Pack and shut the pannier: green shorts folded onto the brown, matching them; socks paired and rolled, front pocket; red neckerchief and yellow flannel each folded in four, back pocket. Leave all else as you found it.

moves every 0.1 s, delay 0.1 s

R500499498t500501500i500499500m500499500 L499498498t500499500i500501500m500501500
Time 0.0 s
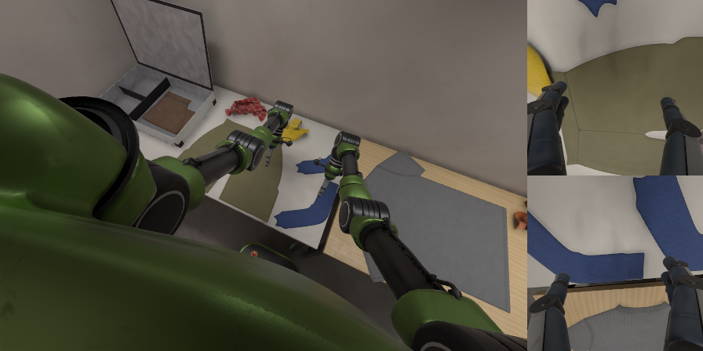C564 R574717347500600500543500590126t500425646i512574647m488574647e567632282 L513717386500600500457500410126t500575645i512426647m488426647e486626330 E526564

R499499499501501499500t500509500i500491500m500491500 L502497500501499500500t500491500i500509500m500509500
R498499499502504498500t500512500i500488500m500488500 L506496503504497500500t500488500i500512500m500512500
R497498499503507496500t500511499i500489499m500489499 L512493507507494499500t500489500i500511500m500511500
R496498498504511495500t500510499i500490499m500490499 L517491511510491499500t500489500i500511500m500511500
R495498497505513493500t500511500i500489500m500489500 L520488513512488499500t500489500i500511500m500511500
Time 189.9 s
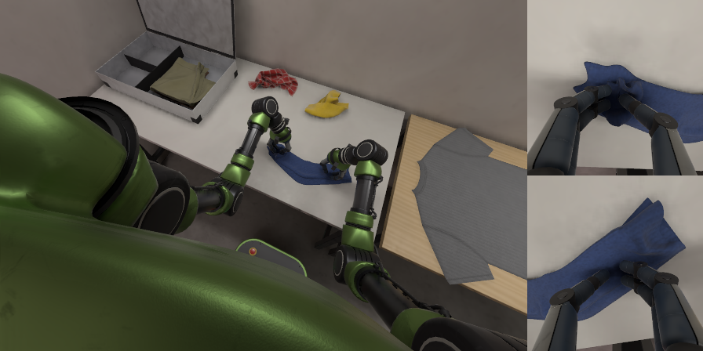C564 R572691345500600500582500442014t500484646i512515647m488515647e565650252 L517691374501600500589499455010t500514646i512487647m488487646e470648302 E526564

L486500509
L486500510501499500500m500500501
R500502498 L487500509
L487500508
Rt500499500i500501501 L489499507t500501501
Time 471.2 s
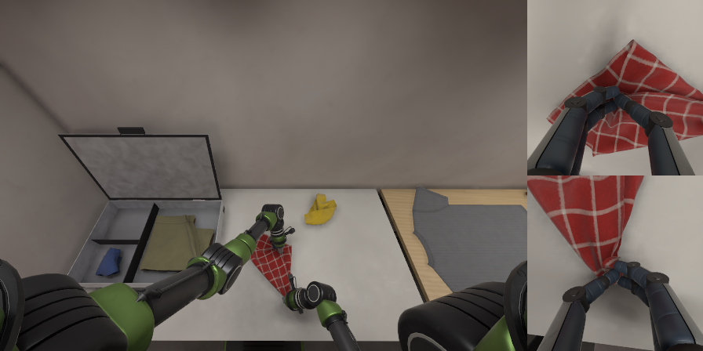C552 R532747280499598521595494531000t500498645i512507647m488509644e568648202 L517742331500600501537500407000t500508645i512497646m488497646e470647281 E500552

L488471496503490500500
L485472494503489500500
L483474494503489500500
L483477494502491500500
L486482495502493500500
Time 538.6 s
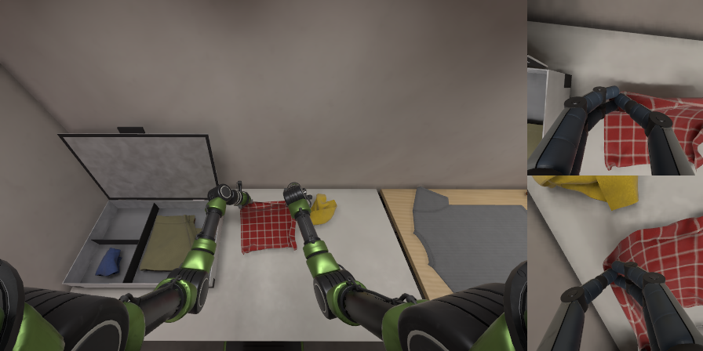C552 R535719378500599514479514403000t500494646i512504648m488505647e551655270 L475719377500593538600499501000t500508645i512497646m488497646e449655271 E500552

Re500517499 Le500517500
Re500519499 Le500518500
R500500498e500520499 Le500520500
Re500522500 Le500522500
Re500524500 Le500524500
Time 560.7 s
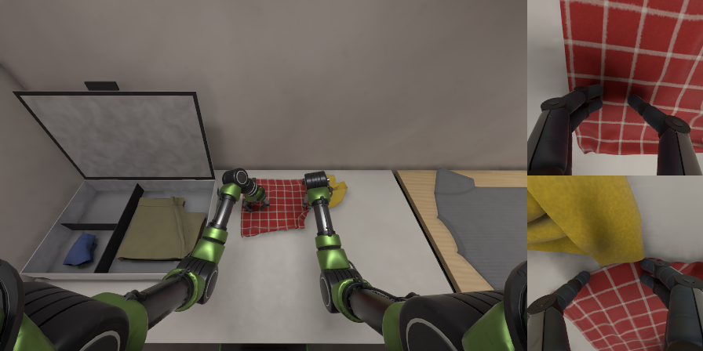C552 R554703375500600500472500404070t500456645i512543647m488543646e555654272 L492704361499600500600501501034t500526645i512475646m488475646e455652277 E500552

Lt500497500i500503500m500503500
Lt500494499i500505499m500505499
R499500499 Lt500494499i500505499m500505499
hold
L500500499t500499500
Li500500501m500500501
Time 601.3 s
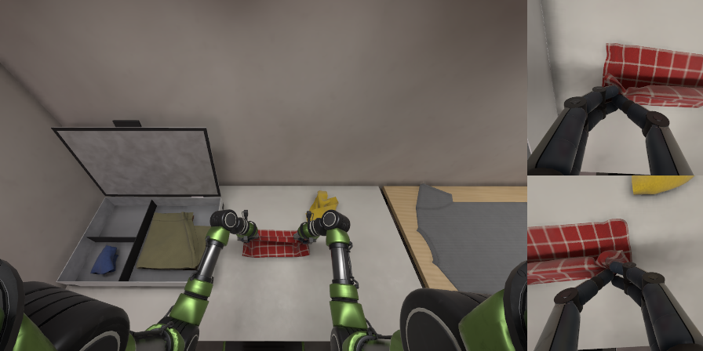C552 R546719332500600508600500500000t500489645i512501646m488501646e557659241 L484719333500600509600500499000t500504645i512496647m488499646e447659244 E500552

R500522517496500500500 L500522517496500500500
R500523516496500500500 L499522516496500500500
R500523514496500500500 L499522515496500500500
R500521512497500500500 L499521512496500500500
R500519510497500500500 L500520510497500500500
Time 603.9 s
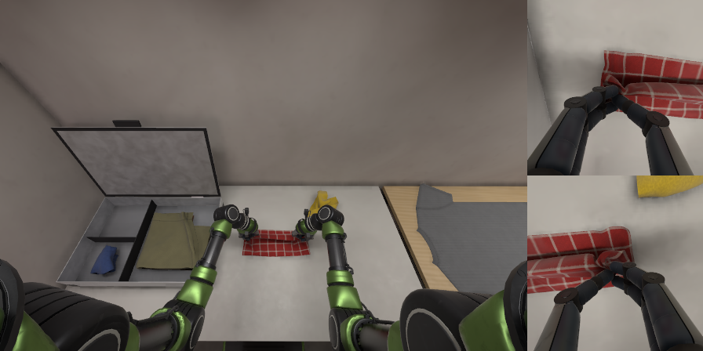C552 R546724335500600504600500499000t500489645i512501646m488501646e557659247 L484724336500600504600500500000t500504645i512496647m488499646e448659249 E500552

R500477477504500500500 L499477477504500500500
R500479475503500500500 L499478476504500500500
R500482474503500500500 L499482474504500500500
R500486473503500500500 L500486473504500500500
R500492472504500500500 L500492472503500500500
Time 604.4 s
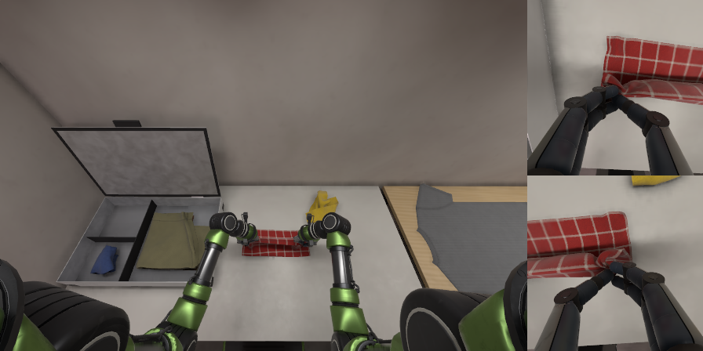C552 R546716325500600509600500499000t500489645i512501646m488501646e556658234 L484716326500600510600500500000t500504645i512496647m488499646e445659237 E500552

R499496471504500499500 L500496471503500500500
R499499470504500499500 L500499470503500500500
R500500469503500500500 L500500468504500500500
R500501469503500500500 L500501469504500500500
R500502471503500500500 L500502471
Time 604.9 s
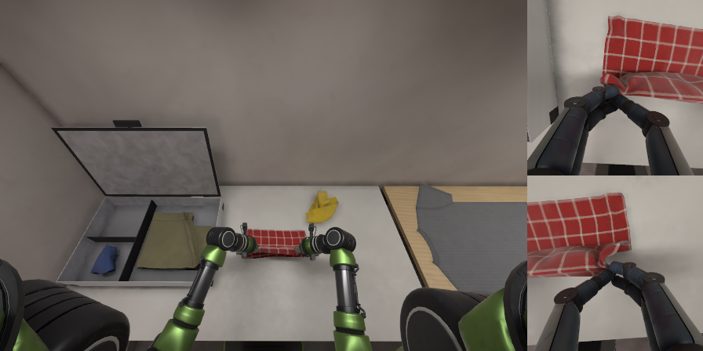C552 R546715314500599514600500499000t500489645i512501646m488501646e554655220 L484715314500599515600500500000t500504645i512496647m488499646e441657224 E500552

R500506474 L500506475503500500500
R500510478502500500500 L500510478
R500512484 L500511484
R500511488501500500500 L500510488
L500507493
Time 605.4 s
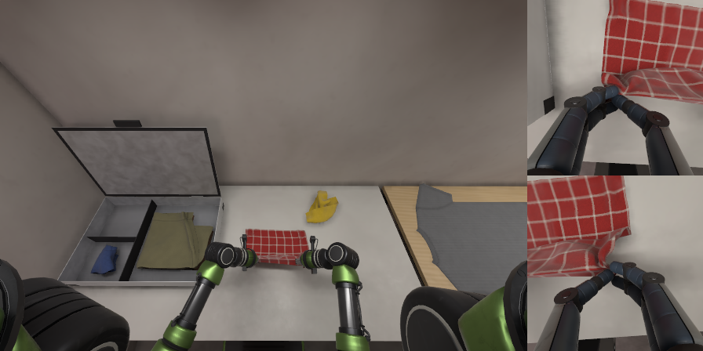C552 R546719306500599517600500499000t500489645i512501646m488501646e553653211 L484719306500599517600500500000t500504645i512496647m488499646e437654217 E500552

hold
hold
hold
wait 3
R500499503 L500499503
R501498507499500500500 L500497507
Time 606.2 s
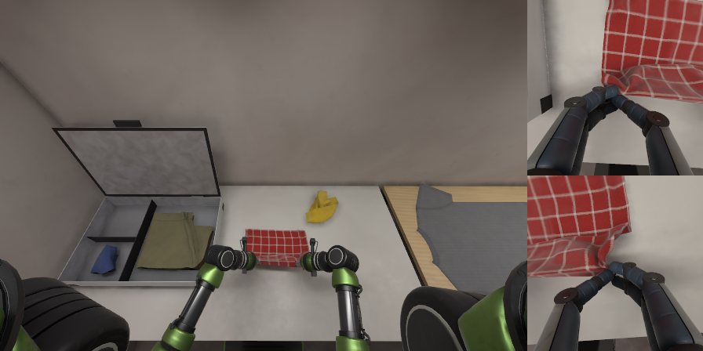C552 R546720305500598517600500499000t500489645i512501646m488501646e553652211 L485720306500599517600500500000t500504645i512496647m488499646e436654216 E500552

R501497512 L500496513499500500500
R501496516498499500500 L499496517498500500500
R501497520497499500500 L499497520497500500500
R500498522496499500500 L499498523497500500500
R500500523496500500500 L500500524497500500500
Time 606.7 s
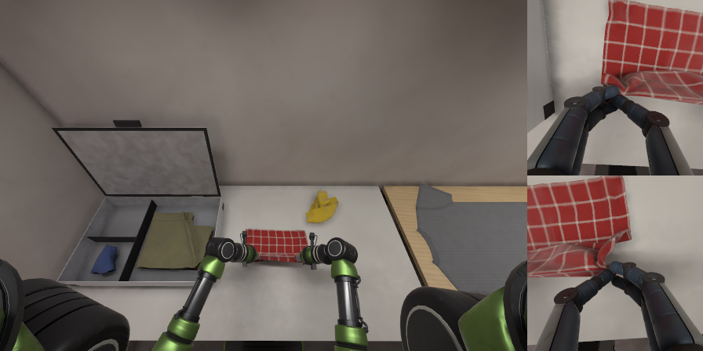C552 R546719311500599514600500500000t500489645i512501646m488501646e554655218 L484718312500599514600500500000t500504645i512496647m488499646e440656223 E500552

R500502524497500500500 L500502524497500500500
R500504524497500500500 L500504524497500500500
R500505523497500500500 L500505523497500500500
R500507522497500500500 L499507522496500500500
R500509520497500500500 L499509521496500500500
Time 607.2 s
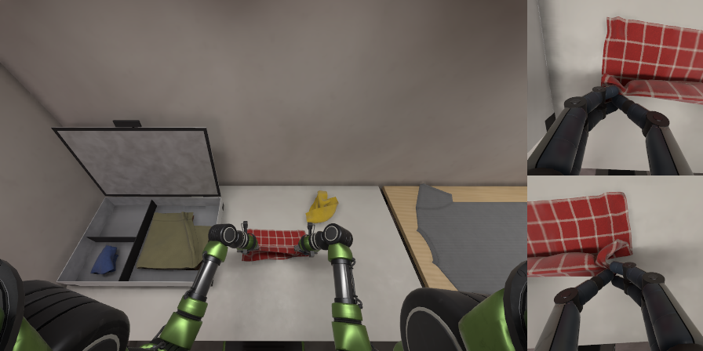C552 R546720320500600510600500500000t500489645i512501646m488501646e556657228 L484720321500599510600500499000t500504645i512496647m488499646e443658231 E500552

R500511519497500500500 L500511519496500500500
R500513518497500500500 L500513518497500500500
R500515518497500500500 L500515517497500500500
R500517516497500500500 L499517516497500500500
R500517516497500500500 L499518515497500500500
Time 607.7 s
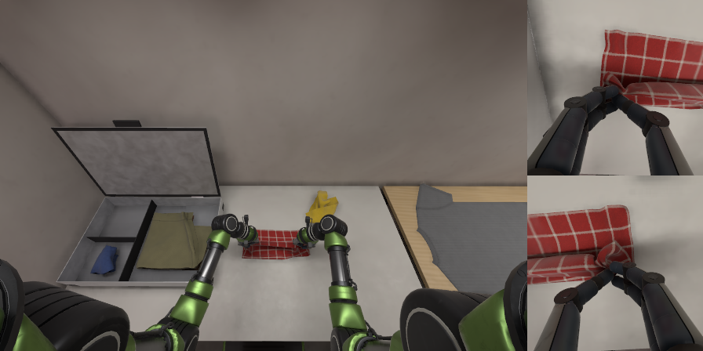C552 R546726329500600504600500500000t500489645i512501646m488501646e557659241 L484726329500600504600500499000t500504645i512496647m488499646e447659244 E500552

R500518514497500500500 L500518515
R500517512497500500500 L500517513498500500500
R500516510 L500515510498500500500
R500512508499500500500 L499512508
R500509505 L499509505
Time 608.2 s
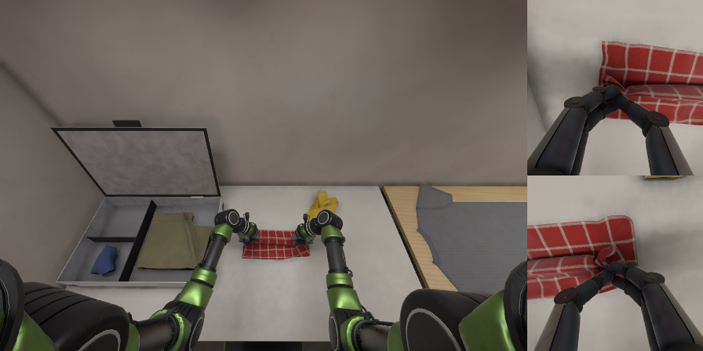C552 R546733333500600501600500500000t500489645i512501646m488501646e557659248 L484733334500600501600500499000t500504645i512496647m488499646e448658251 E500552

R500505502
L500502500
hold
hold
hold
hold
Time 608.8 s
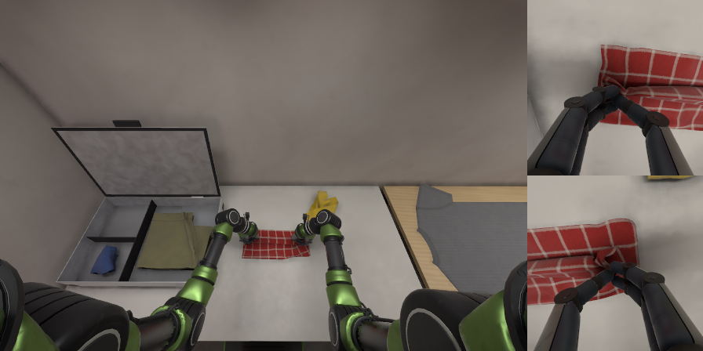C552 R546735334500600500600500500000t500489645i512501646m488501646e558659250 L484734335500600501600500499000t500504645i512496647m488499646e449658253 E500552

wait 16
R500495497 L499496496
R500491494 L499491493
R501485490501501500500 L499486488501500500500
R501481486502501500500 L499482484
R501479482 L499480480502499501500
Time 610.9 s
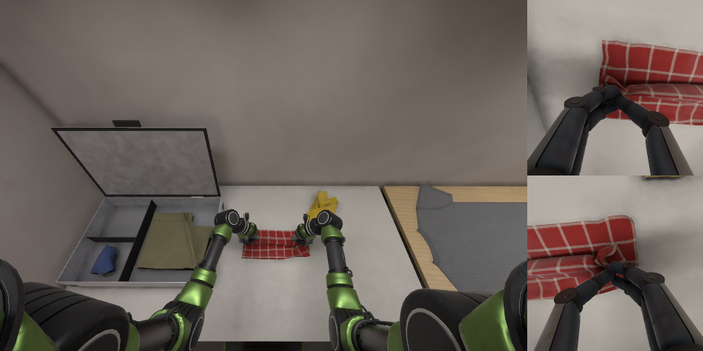C552 R546732333500600501600500499000t500489645i512501646m488501646e557659248 L484732333500600501600500499000t500504645i512496647m488499646e448658250 E500552

R500479478503500500500 L499479477503499501500
R500479475504500500500 L500479475504500500500
R500480473505500500500 L500480473504500500500
R500482471505500500500 L500483471505500500500
R500486470505500500500 L500486470505500500500
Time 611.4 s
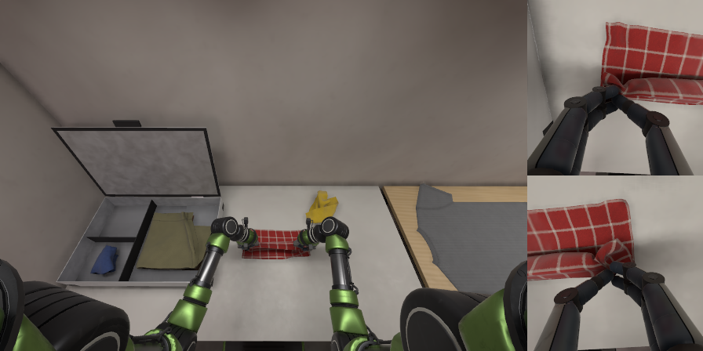C552 R546723324500600506600500499000t500489645i512501646m488501646e556658236 L484723324500600506600500500000t500504645i512496647m488499646e446659239 E500552

R500492469504500500500 L499492469505500500500
R500498468504500500500 L500497468504500500500
R500503468504500499500 L500502467504500500500
R500506467504500499500 L500506468504500500500
R500509468504500500500 L500509468504500500500
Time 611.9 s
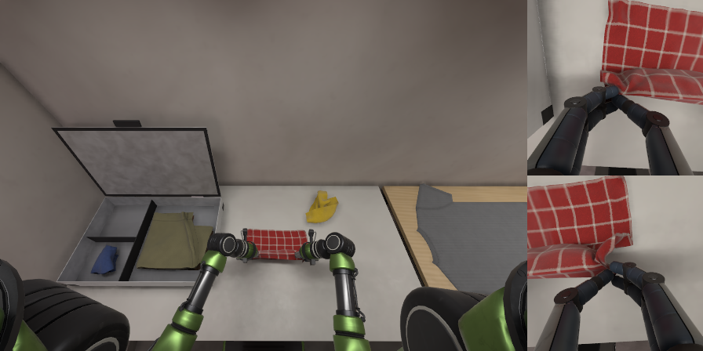C552 R547721312500599512600500499000t500489645i512501646m488501646e554656221 L484721312500599512600500500000t500504645i512496647m488499646e441657225 E500552

R500511470503500500500 L499512471503500500500
R500514474 L499514474502500500500
R500515478502500500500 L500515479502500500500
R500514484 L500514483
R500511488 L500511488
